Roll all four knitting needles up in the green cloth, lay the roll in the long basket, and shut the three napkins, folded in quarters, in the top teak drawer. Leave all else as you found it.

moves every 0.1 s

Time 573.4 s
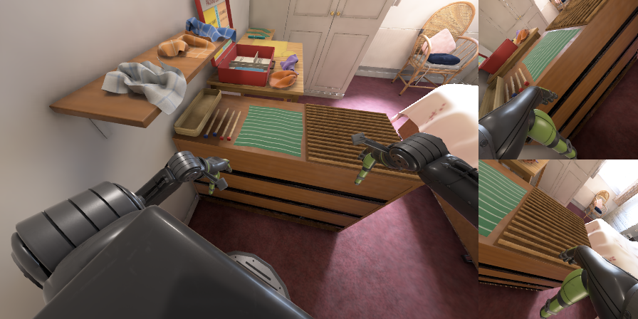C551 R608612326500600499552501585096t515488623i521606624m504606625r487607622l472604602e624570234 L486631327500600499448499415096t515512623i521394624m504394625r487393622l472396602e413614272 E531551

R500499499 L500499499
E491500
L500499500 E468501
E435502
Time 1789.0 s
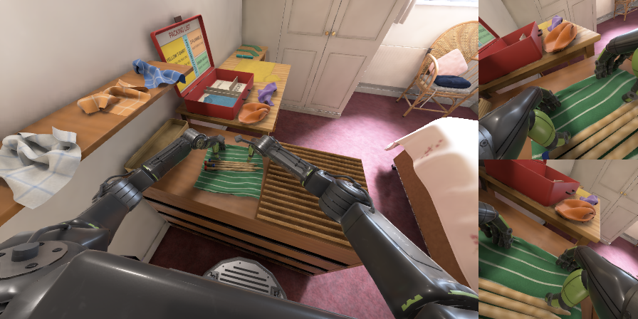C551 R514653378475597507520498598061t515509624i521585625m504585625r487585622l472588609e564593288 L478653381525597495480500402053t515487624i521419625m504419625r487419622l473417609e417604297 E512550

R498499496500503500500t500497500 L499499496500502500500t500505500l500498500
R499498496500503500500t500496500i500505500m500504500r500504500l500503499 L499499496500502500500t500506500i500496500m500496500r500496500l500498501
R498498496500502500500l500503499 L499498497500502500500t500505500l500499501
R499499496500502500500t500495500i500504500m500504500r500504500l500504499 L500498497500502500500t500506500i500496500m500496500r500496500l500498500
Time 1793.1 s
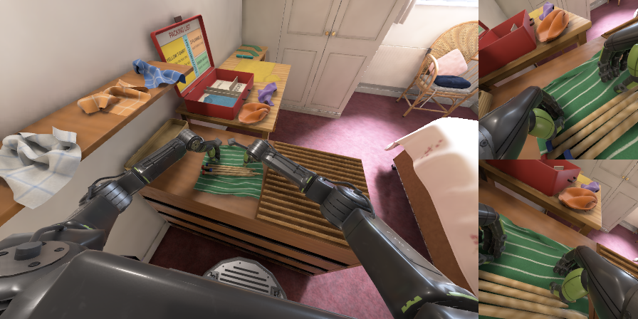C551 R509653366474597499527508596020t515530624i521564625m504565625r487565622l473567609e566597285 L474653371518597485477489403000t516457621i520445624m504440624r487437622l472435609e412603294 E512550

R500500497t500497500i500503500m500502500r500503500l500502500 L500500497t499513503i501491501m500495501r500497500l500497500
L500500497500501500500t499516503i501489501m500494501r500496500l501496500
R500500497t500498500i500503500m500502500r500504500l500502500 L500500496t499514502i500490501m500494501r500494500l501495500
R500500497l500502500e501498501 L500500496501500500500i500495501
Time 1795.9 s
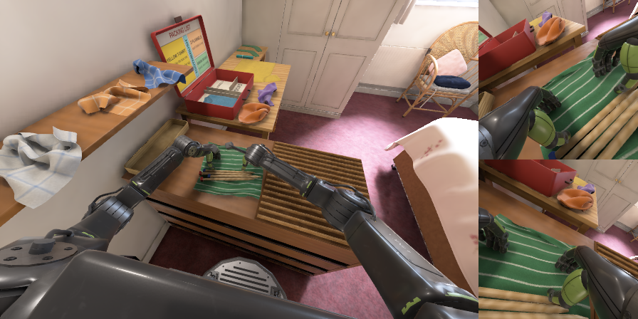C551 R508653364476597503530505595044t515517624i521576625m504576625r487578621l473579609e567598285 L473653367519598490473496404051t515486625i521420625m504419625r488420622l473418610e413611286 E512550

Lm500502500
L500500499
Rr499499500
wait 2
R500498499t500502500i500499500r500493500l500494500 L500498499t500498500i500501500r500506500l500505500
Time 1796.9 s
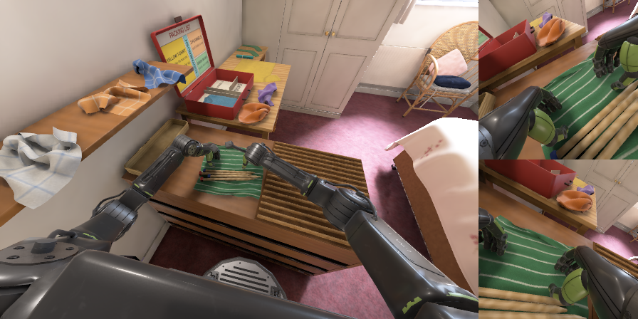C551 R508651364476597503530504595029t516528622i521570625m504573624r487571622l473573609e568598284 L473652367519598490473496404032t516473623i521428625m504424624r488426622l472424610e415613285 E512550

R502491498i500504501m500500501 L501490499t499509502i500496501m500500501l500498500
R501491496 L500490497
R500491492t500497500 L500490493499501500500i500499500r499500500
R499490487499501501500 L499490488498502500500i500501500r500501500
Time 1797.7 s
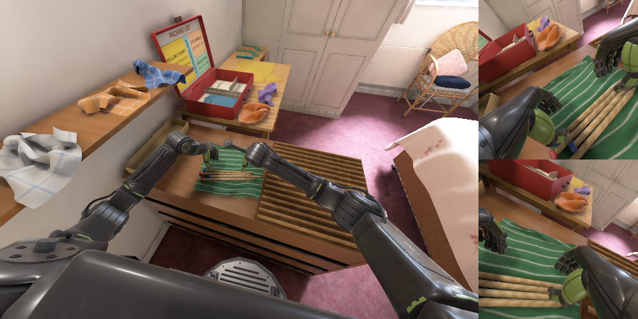C551 R507644355475597502532507594039t515520624i521574626m504574625r487574622l473576609e573598283 L471644359518597487470493405041t515481625i521425626m504425625r488425622l472423610e410611283 E512550

R499494489498500500500 L500494489498502500500
R500497493 L500496493
L500498497
hold
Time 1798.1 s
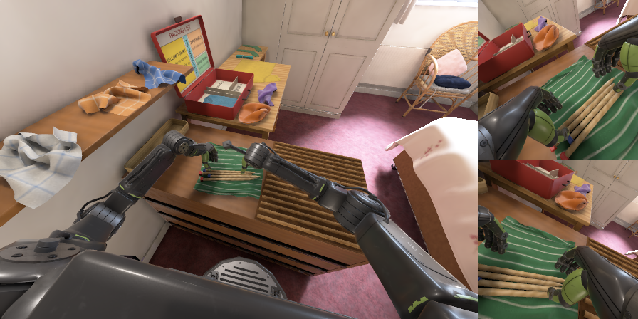C551 R507642352475597500532509594040t515519624i521575626m504574625r487575622l473577609e574598283 L471642356518597485468491406040t515481625i521426626m504426625r488425622l472423610e408611282 E512550

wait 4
R500498500 L501499500
hold
hold
hold
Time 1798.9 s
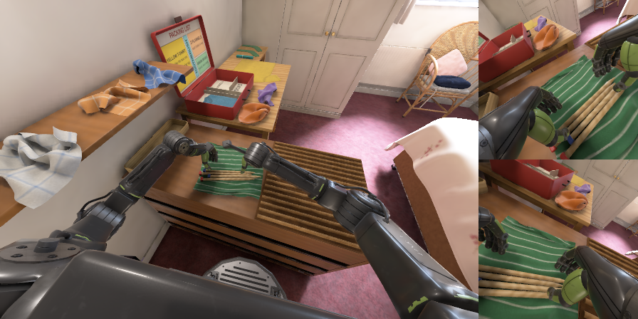C551 R507642352475597500532509594040t515519624i521575626m504574625r487575622l473577609e574598283 L471643356518597485468491406040t515481625i521426626m504426625r488425622l472423610e408611283 E512550

B496500500
B487501500
B480502500
B482502500
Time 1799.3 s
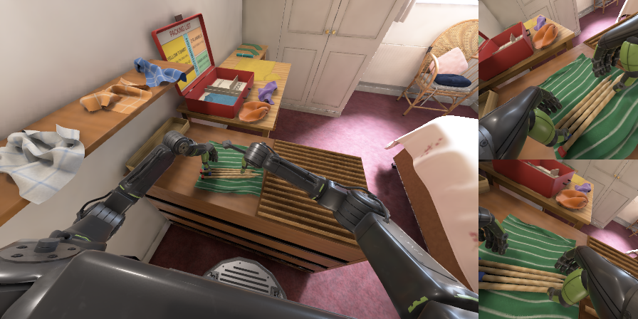C550 R504639355475597499531509595040t515519624i521575626m504574625r487575622l473577609e572594286 L469639359518597485469491405040t515481625i521426626m504426625r488425622l472423610e406607284 E512550

L500498498
hold
L503502505499500500500
hold
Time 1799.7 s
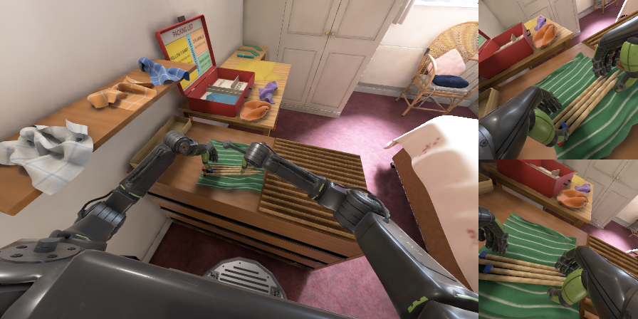C550 R506640354475597500532509594040t515519624i521575626m504574625r487575622l473577609e574596286 L471640358518597485468492405040t515481625i521426626m504426625r488425622l472423610e409608285 E512550

hold
hold
L500498497
hold
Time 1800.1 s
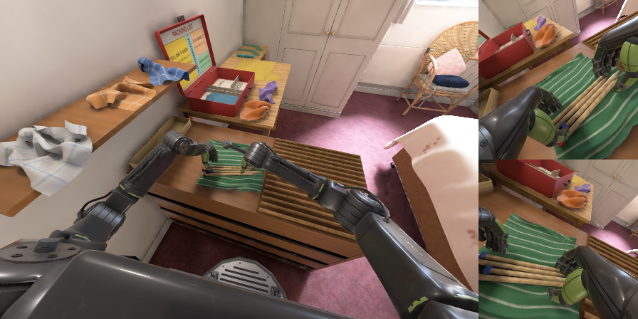C550 R505639355475597500531508595040t515519624i521575626m504574625r487575622l473577609e573595287 L470640360519597485469491405040t515481625i521426626m504426625r488425622l472423610e407608286 E512550

R501500500
hold
R500499497 L500499497
R499499494 L500499493
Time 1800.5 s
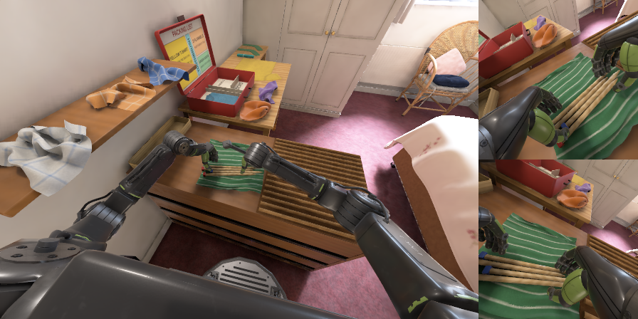C550 R505640355475597500531509595040t515519624i521575626m504574625r487575622l473577609e573595287 L470640359518597485468491406040t515481625i521426626m504426625r488425622l472423610e407608285 E512550

R499500491 L499499489
R498500489499500500500 L499500487
R497500487499500501500 L498500485499500499500
R497501486499500501500 L498500484
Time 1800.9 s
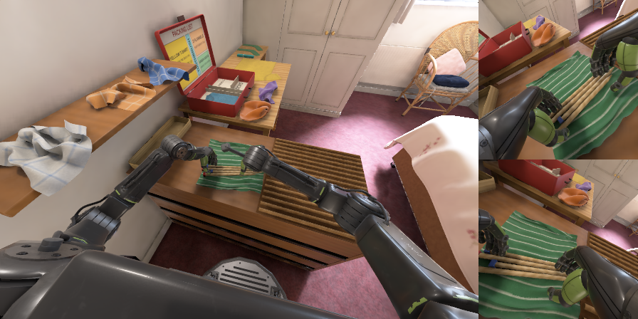C550 R504640351474597499531510594040t515519624i521575626m504574625r487575622l473577609e573597286 L469640354519597484468491406040t515481625i521426626m504426625r488425622l472423610e404608282 E512550

R497502485 L498501483
R497501485499500500500 L499501483499500500500
R497501485498500501500 L499501483
R498502486 L499501484
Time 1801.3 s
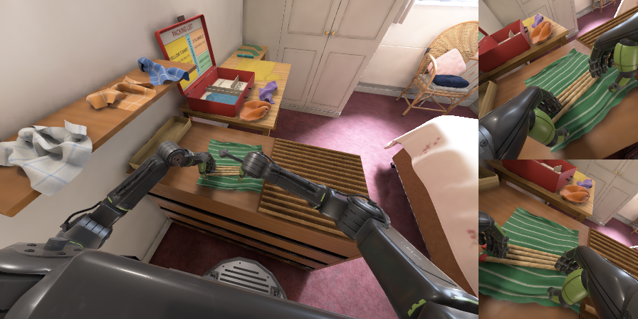C550 R503641346474596498532511594040t515519624i521575626m504574625r487575622l473577609e574599284 L468641348520597483469490406040t515481625i521426626m504426625r488425622l472423610e401609277 E512550

R498503487 L499502486499500500500
R498503487499500500500 L499503487
R498504487 L499504487
R498506487e502502497 L499505488499500501500
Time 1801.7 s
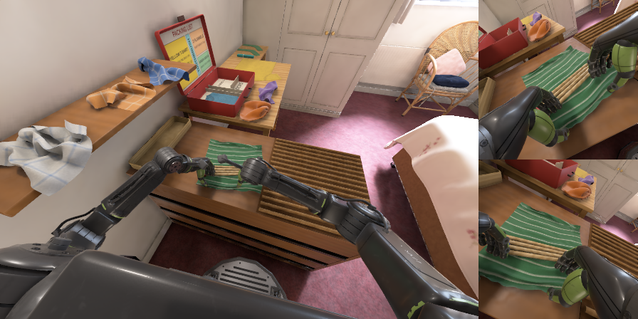C550 R501643340473596496532513594040t515519624i521575626m504574625r487575622l473577609e575601282 L468643341520596483469489406040t515481625i521426626m504426625r488425622l472423610e399609273 E512550

R498506488499500500500 L499506489
R499504490 L500505491
R500503493 L500504494
R500502496
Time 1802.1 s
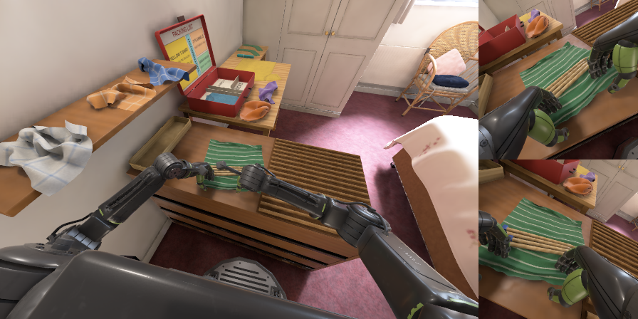C550 R501645336473596495532514594040t515519624i521575626m504574625r487575622l473577609e575602281 L467646338519596482469488406040t515481625i521426626m504426625r488425622l472423610e398609270 E512550

R500500498
L501499499
hold
R501499499 L501500499
R501501499500500501500 L501501499499500500500
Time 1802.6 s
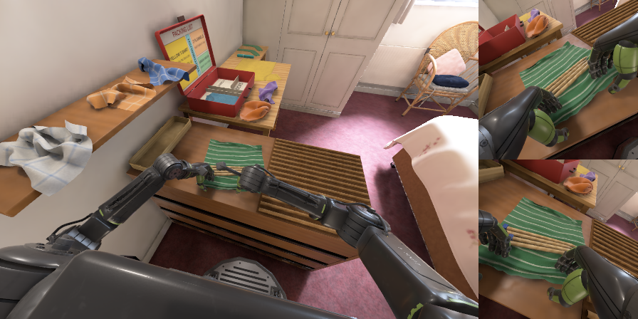C550 R500646335473596495532514594040t515519624i521575626m504574625r487575622l473577609e575603281 L467646338519596481469488406040t515481625i521426626m504426625r488425622l472423610e398609270 E512550

R501504500 L501503500
R501505500499500500500 L501505500499500500500
R501505500 L501505500499500501500
R501506500 L501505501499500501500
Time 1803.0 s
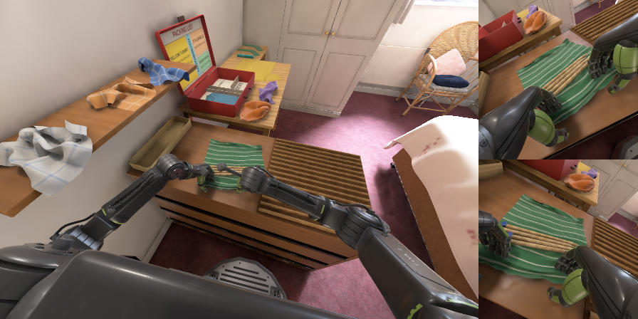C550 R501648335473596494531515594040t515519624i521575626m504574625r487575622l473577609e575603280 L467649338518596479469486406040t515481625i521426626m504426625r488425622l472423610e399610270 E512550

R501505499500500501500 L501504501499500500500
R501504499 L501503500499500500500
R501502500499500500500 L500502500
R500502499 L500501500
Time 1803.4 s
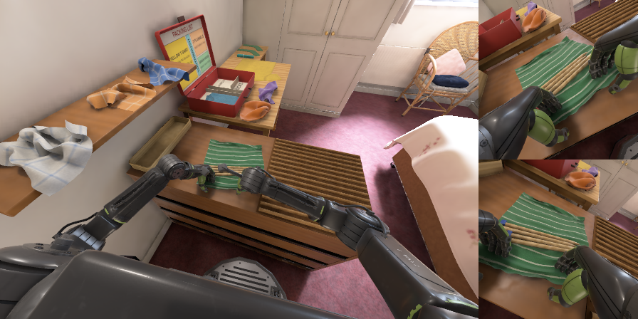C550 R501650336472596493531516594040t515519624i521575626m504574625r488574622l473577609e575604280 L467650339518596478469485406040t515481625i521426626m504426625r488426622l472423610e399610271 E512550

Rr500501500
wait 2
R499501497m500501500r500502500 L499500498m500499500r499498500
R498501494t500499500l500501500 L499500496t500501500i500499500r499497500
R497501492m500501500r500502501 L498500495r499497500
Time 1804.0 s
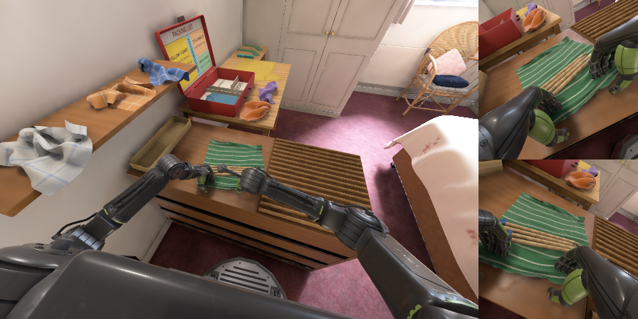C550 R500650336473596493532515594040t515519624i521575626m504575625r488575621l473577609e574604280 L467650339518596479469485406040t515481625i521426626m504425625r488425621l472423610e399610271 E512550

R497501492i500501500m500501500r500502501 L497500495m500499500l500499500
R496501491500500501500 L496501494r500499501
R495502490t500499500i500501500r499500500l499501500 L496501493t500501500i500499500r500499501
R495502489 L497501493
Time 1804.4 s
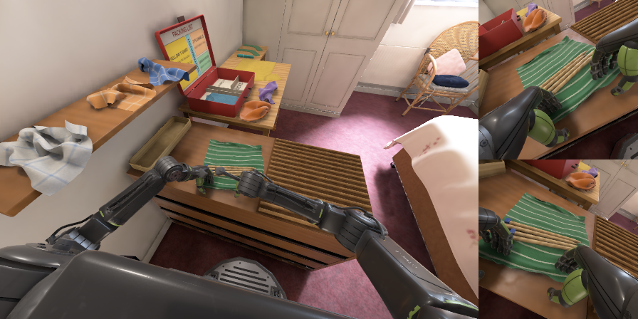C550 R499650333473596494531515594042t515519624i521575626m504576625r488578622l473578609e574605279 L466650337518596479469485406042t515481625i521425626m504424625r488422622l472422610e397609269 E512550

R495502489t500499500i500501500m500501500l500501500 L497501492r499500500l500499499
R495502489 L496501492
R495502488t500499500l500501500 L496501492t500501500i500499500m500499500l500499500
R495502488500500500500 L496501492
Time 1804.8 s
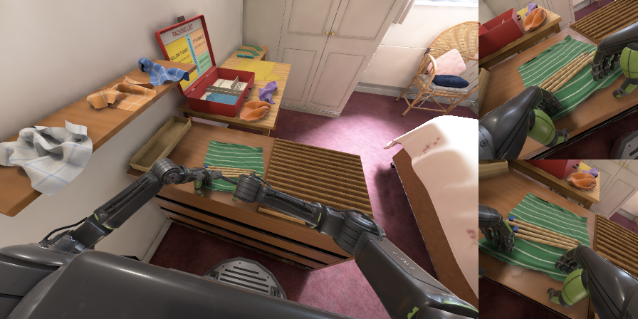C550 R497650329473596494531514594044t515518624i521576626m504577625r487579621l473579609e573606278 L464650334518596479469486406043t515482625i521424626m504424625r487421622l472421609e395608267 E512550

R495502488t500499500i500501500m500501500r500499501e498502499 L496501492t500501500l500499500
R494502488 L496501492500500500500r500501500
R495502488t500499500l500501500 L496501492t500501500i500499500m500499500
R495503488 L496501492
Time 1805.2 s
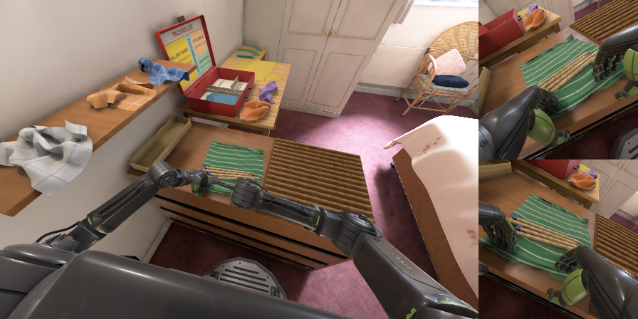C550 R495649325473596495532513594046t515517624i521577626m504578625r487580622l472580609e572607277 L462650332518596480468486406045t515483625i521423626m504423625r487421621l472420609e393607264 E512550

R495503488t500499500i500501500 L496501492t500501500
R495503488 L496501492
R495503489t500499500i500501500m500501500r500498500l500501500 L497501493500499500500t500501500i500499500m500499500l500499500
R495503489499500501500 L497501493
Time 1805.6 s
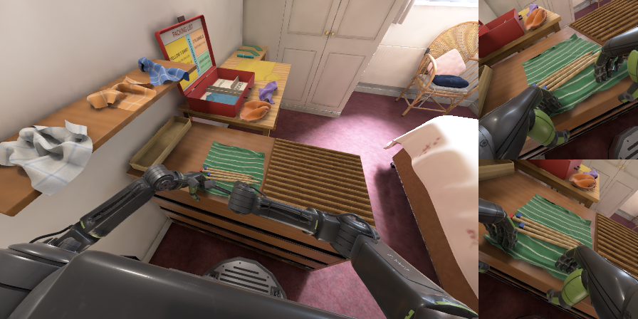C550 R493649321473596496532513594047t515516624i521578626m504578625r487580622l473581609e571608277 L461650329519596480469487406047t514484625i521422626m504422625r487421621l472420609e391606261 E512550

R495503489500500501500t500499500i500501500m500501500 L497501493t501501500r500500501
R496503491 L497501494500500500500
R497503492t500499500i500501500m500501500r500499500l500501500 L498501495t500501500i500499500m500499500r500499500l501499500
R497503493499500500500 L498502495
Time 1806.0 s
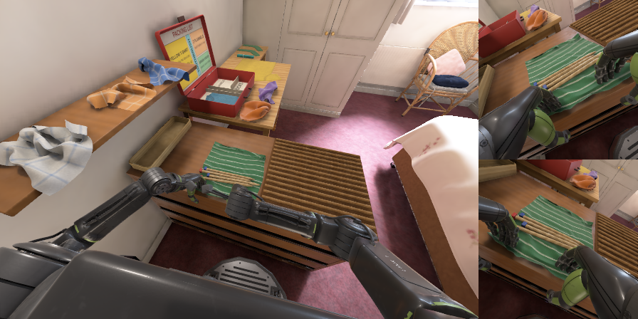C550 R491650319473596497532512594049t515515624i521579626m504579625r488580621l473581609e570610276 L459650328519596482469488406048t515485625i521421626m504421625r488420622l472419609e389604259 E512550

R497503493500500500500t500498500i500501500m500501500r500499500l500501500 L498502495500500499500t500502500i500499500m500499500l500499500
R498503493502500500500 L498502495502500499500l500499500
R498504493504500499500i500502500m500502500r500500501l500501500 L498503495504500499500i500498500m500499500r499500500l500498500
R498505494507500497500e498502499 L499504495508500498500m500499500l500499500
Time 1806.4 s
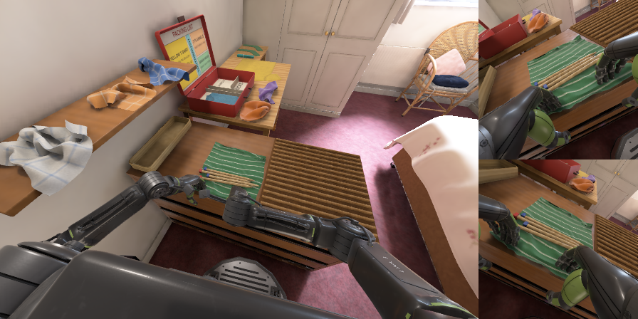C550 R490650317475597501532507595052t514514624i521580626m504581625r488581621l473583609e569611275 L459650326520597486469492405051t515486625i521420626m504420625r488419621l472417609e388603256 E512550

R498506494510500496500t501499500m500502500r500501501l500502500e497502499 L499505495511500497500t500502500m500498500r499499500l500499500
R498508494513500496500i500501500l500501500 L499506495513500496500r500499501
R498508494514500495500t500498500i500501500r500501500l500501500 L499506495515500496500i500499500m500498500r500499501l500498500
R498508495513500495500 L499506496515500496500r500498501l500499500
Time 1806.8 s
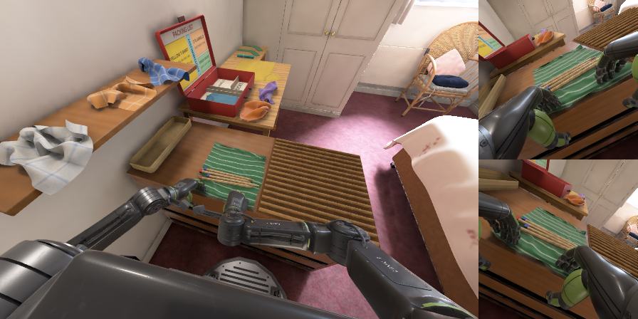C550 R491652314483597520532486594055t515513624i521581626m504583625r488583622l473584609e568612272 L459652324526597505469513406055t515488625i521419626m504418625r487418622l472416609e388604242 E512550

R499507496513499496500t500499500m500499500r499500500 L499506497514500496500r500499500
R500507497512499497500 L500506498513500496500m500501500l500501500
R500507498512500497500t500501500m500500501r500497500l500498500e494502498 L500505498512499496500t500499500i500501500m500500501r500504500l500504500
R500507499512500496500t500506500i500497500m500499500r500494500l500495500 L500505499511500496500t500494499i499503499m500501500r500506500l500506500
